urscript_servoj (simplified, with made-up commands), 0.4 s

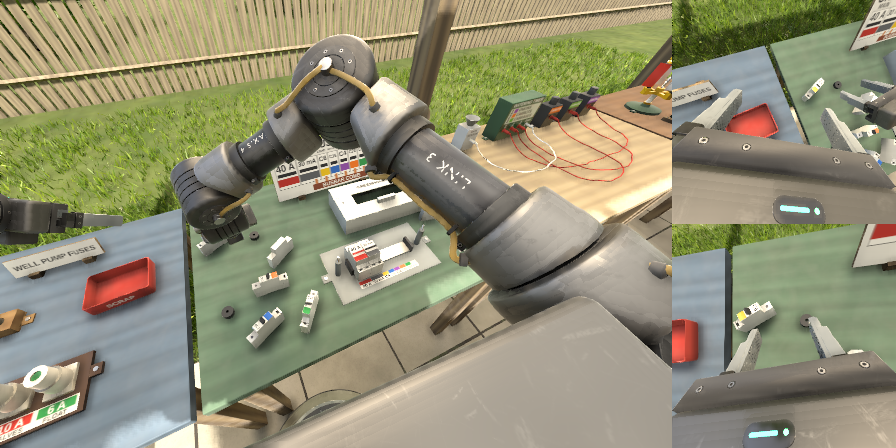R joints 105 -13 -120 88 -59 -24 2, 597 81 976, 63 10 -77, 18 -98 2, 66. L joints 85 59 -64 113 -75 -10 -67, 591 314 1105, 56 -31 -77, -47 -88 0, 110. Torso joints 761. Base. Head -20 49. Camera 124 -28 1453, 62 -23 -75, -35 -94 0
right: servoj([1.8325, -0.2352, -2.0907, 1.5410, -1.0336, -0.4269, 0.0296])
right: rq_move(101)
left: servoj([1.4837, 1.0259, -1.1134, 1.9746, -1.3040, -0.1824, -1.1704])
left: rq_move(0)
set_torso([0.761])
set_base([0.000, 0.000, 0.0000])
set_head([-0.3531, 0.8537])

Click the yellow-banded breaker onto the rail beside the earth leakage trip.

right: servoj([1.7511, -0.2097, -2.0833, 1.3591, -0.7492, -0.3423, -0.4882])
